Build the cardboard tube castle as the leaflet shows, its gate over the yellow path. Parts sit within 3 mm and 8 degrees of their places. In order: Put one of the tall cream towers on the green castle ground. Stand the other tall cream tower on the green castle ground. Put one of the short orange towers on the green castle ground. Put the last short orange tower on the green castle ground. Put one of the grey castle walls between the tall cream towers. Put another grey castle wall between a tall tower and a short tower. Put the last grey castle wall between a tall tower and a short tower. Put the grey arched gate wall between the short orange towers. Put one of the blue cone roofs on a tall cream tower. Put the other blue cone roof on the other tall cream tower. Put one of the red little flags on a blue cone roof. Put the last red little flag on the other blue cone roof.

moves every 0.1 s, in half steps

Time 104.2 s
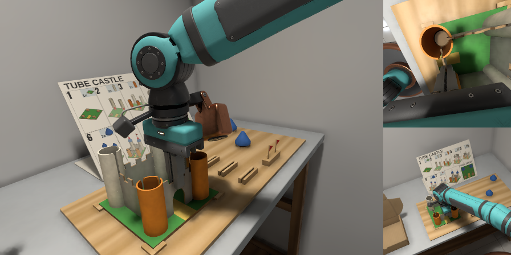C518 R488560342500600500425500566002

R502500499500500500510
R502500499500500500504
R502492499500500500506
R500476500
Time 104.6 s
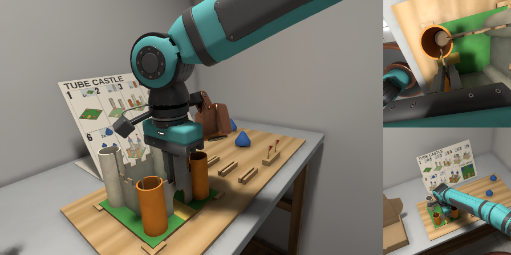C518 R488559342500600500425500566012

R503452503
R505426507
R517420523500500500540
R534434549500500500540
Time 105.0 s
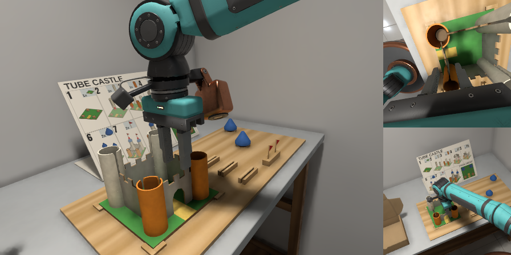C518 R489549344500600500425500566037

R554460580500500500537
R568480607
R578494622
R583502629
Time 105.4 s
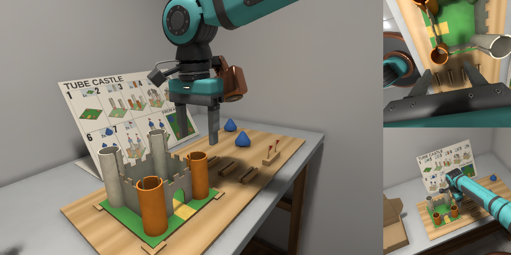C518 R502544364500600499425500566074

R585512628
R585522628
R584532631
R584538631
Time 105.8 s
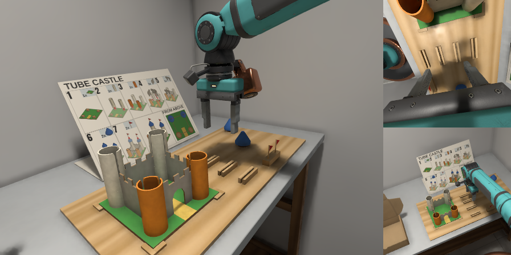C518 R517548388500600499425500566074

R584540631
R585540628
R581540623
R572538612
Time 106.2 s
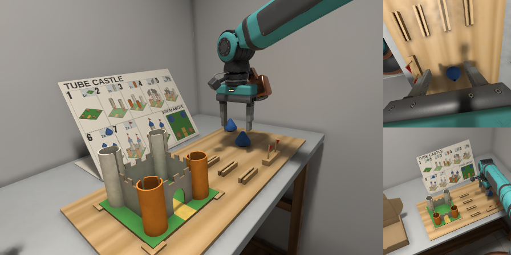C518 R532555411500600499425500566074

R557532588
R538522554
R521512526
hold
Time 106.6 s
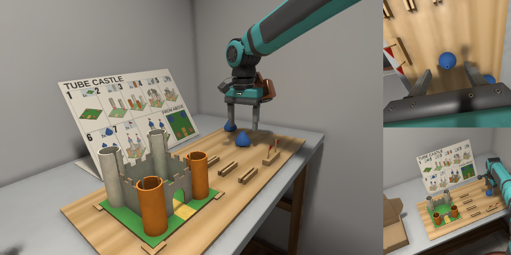C518 R538559421500600500425500566074

hold
R500498500
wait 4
R499498496
hold
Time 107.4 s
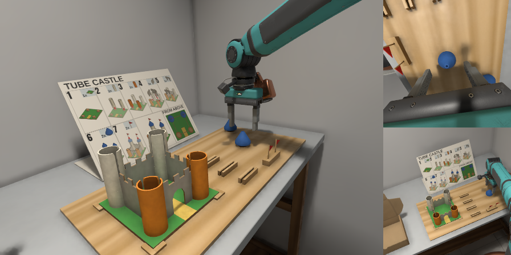C518 R538560421500600500425500566074

hold
hold
R501504497
R501514497
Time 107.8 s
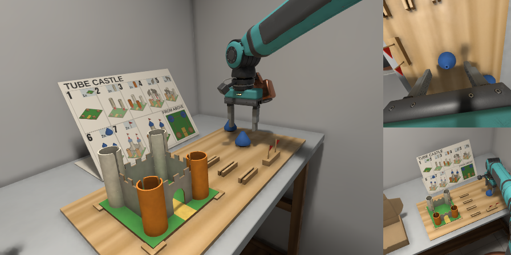C518 R538560421500600500425500566074

R501536497
R501556497
R501562497
R501552497
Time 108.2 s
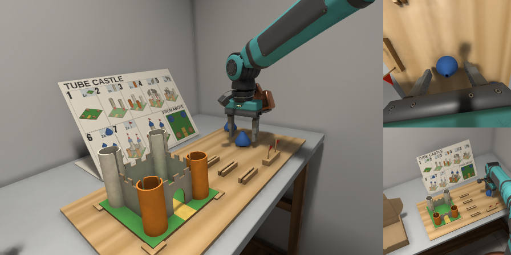C518 R538570421500600500425500566074

R501534497
R501518497500500500474
hold
hold
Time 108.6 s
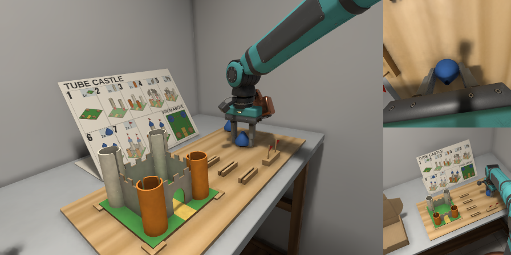C518 R538574421500600500425500566051

hold
R499496498
R493488492
R481474484
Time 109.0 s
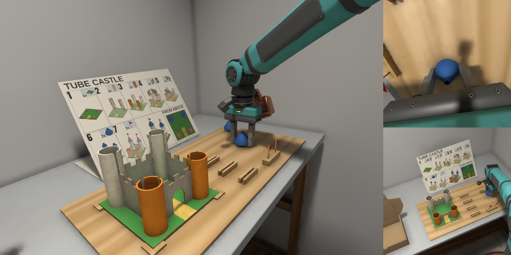C518 R538573420500600500425500566050

R455446459
R427422438
R404404416
R392398406
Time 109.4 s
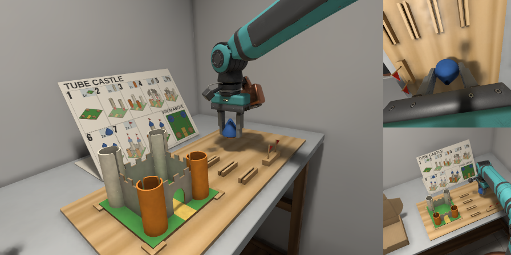C518 R526562411501600500425500566050

R386398402
R383398401
R383404401
R383414401
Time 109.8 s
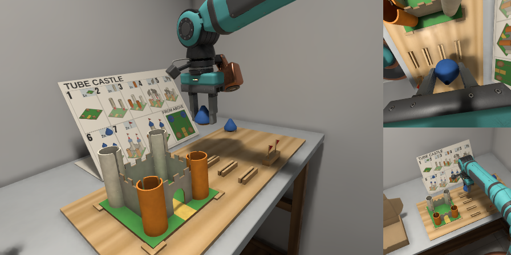C518 R502542391501600501425500566050

R385438400
R385460400
R383482401
R383492401
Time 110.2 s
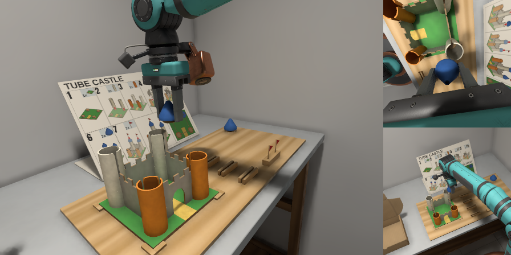C518 R481535374501600501425500566050

R383498401
R387500404
R396502411
R409508423
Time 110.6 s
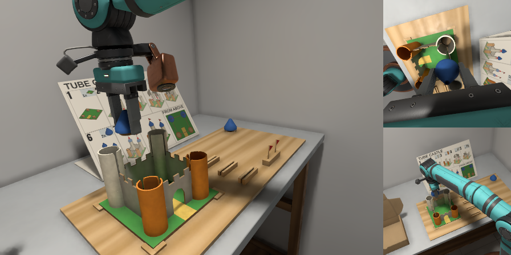C518 R461535357501600501425500566050

R436516445
R464520467
R486516486
hold
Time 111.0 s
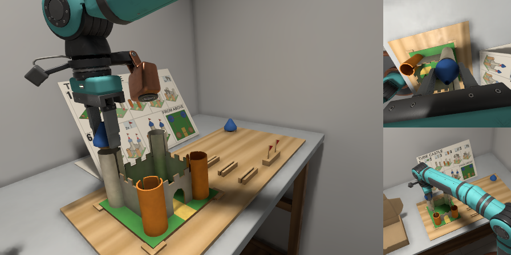C518 R454539351501600500425500566050

hold
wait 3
R503498501
R503498503
hold
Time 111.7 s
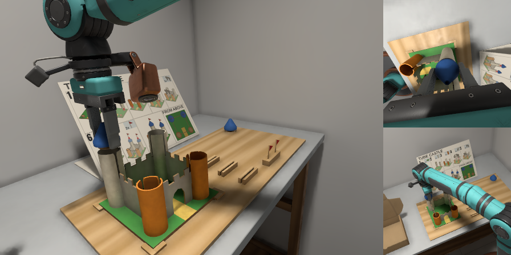C518 R454539351500600500425500566050

hold
hold
R502500499
R502506499
R502514499
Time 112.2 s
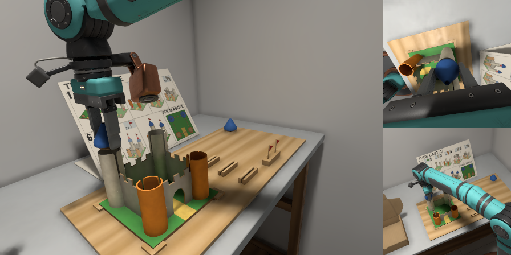C518 R454539351500600500425500566050

R501520497
R501516497
R501510497
R502504499
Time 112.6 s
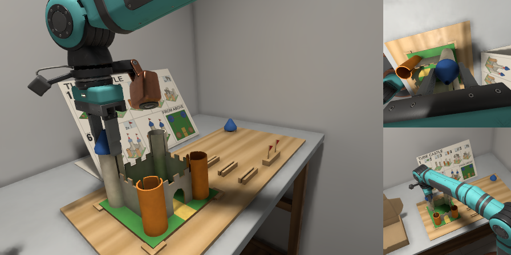C518 R454543351500600500425500566050

hold
hold
hold
R503498501500500500516
hold
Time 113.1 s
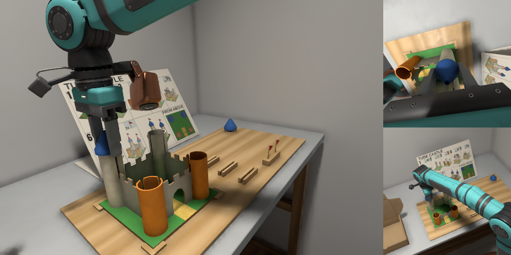C518 R454543351500600500425500566050

hold
hold
R502488499
R502474499
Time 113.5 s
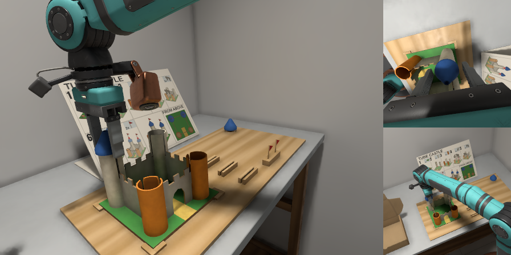C518 R454543351500600500425500566066

R503462501
R506458504
R517464521
R537478546
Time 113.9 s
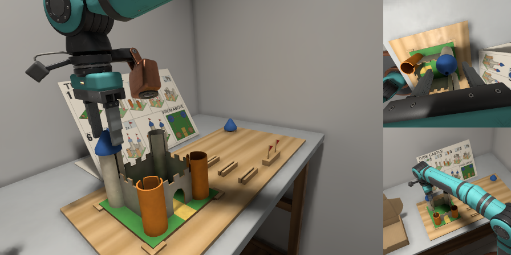C518 R455536352500600500425500566066

R557490577
R576498600
R586498615
R593496621
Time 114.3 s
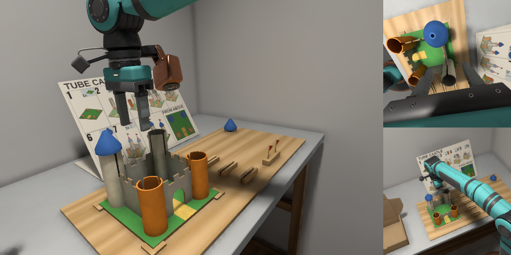C518 R467536369500600499425501566066

R593498623
R593502623
R592510624
R592518625
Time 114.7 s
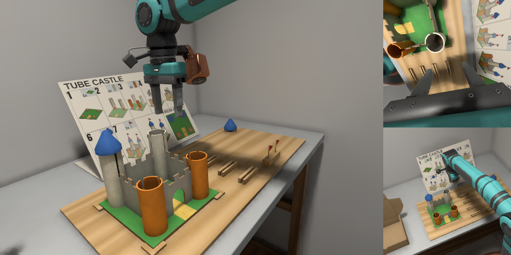C518 R484536391500600499425501566066

R592530625
R593536623
R593540623
R592542624
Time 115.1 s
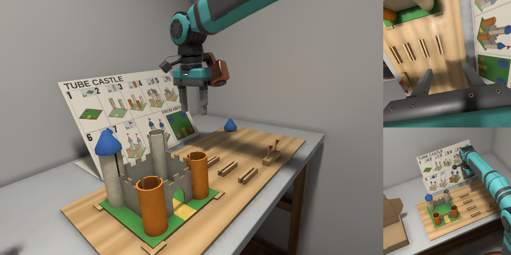C518 R500542414500600499425500566066

R592542624
R592542624
R593542623
R593542623
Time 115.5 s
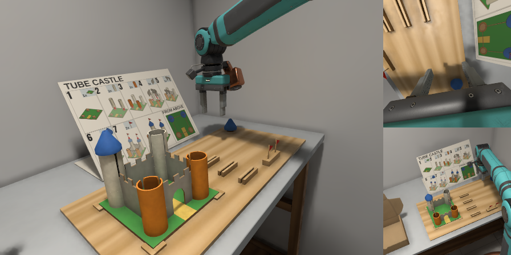C518 R517550436500600499425501566066

R587542617
R578540605
R560532580502500499508
R539520552
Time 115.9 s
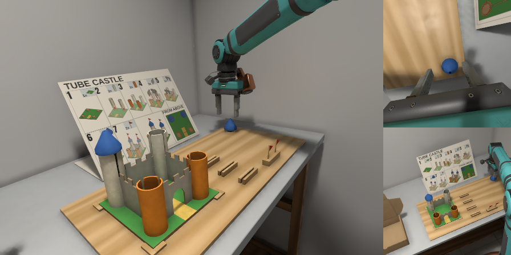C518 R532558456500600499425500566069

R520510525
R507504508
hold
hold
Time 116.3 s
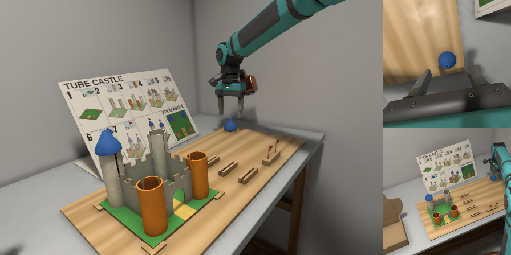C518 R534560459500600500425500566074

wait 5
R499496496
hold
hold
hold
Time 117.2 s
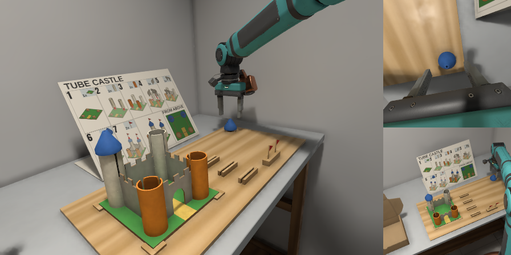C518 R534560459500600500425500566074

R501504497
R501514497
R501536497
R499554498
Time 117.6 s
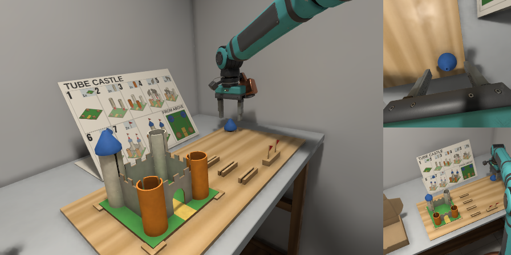C518 R534564459500600500425500566074

R499560498
R501552497
R501534497
R501518497500500500474
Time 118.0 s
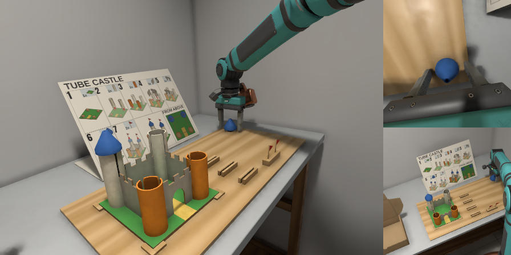C518 R534573459500600500425500566074

hold
hold
hold
R499496496
R495492491
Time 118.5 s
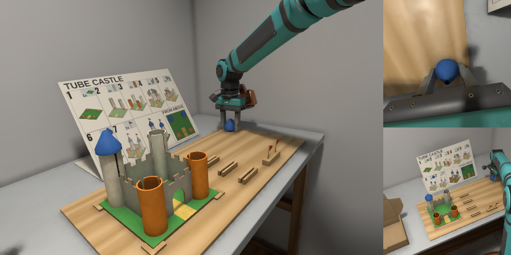C518 R534574459500600499425501566050

R488482479
R469466452
R449452423
R432442400
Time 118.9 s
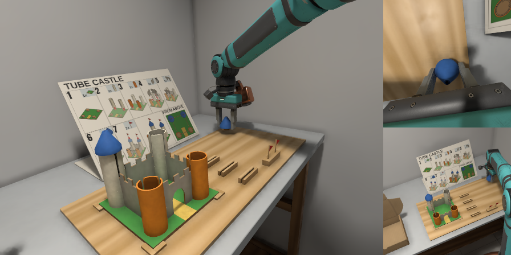C518 R529569452500600499425501566050

R423440388
R421440382
R419440381
R419438381
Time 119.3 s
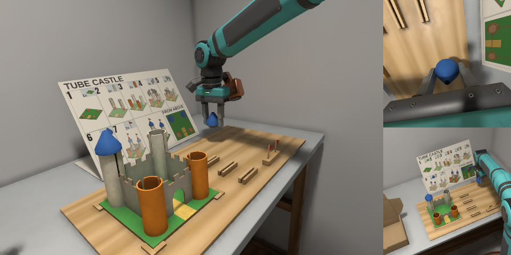C518 R515559431501600500425500566050

R419438381
R418438379
R418438379
R418440379
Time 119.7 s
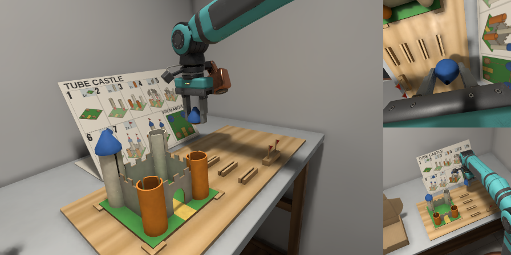C518 R500548410501600500425500566050

R419440381
R419444381
R421450382
R427466393
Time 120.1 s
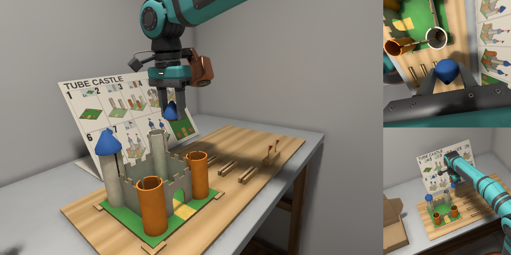C518 R483537386501600500425500566050

R437484406
R456506435
R474518461
R490516485
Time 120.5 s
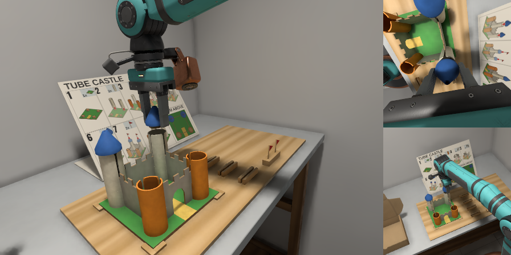C518 R475538375501600500425500566050

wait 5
R502498499
hold
hold
R502502499
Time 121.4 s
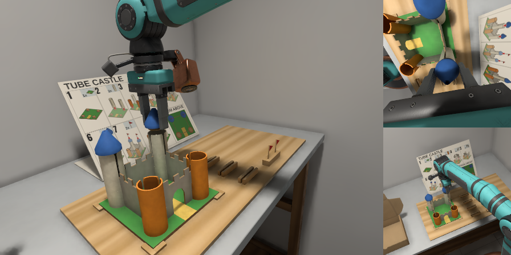C518 R475539375500600499425501566050

R502506499
R502514499
R499518498
R499518498
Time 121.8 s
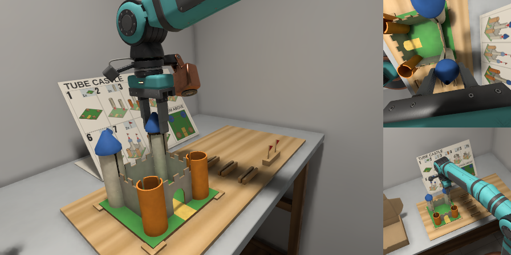C518 R475542375500600499425500566050

R499512498
hold
R502500499
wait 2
R502498499500500500516
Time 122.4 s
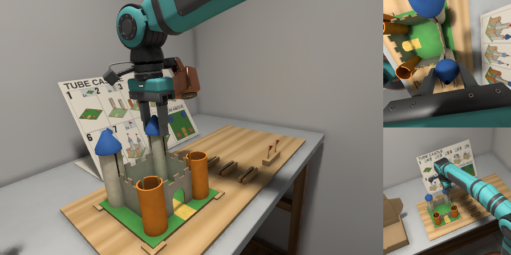C518 R475543375500600499425501566050

hold
hold
hold
R502492499
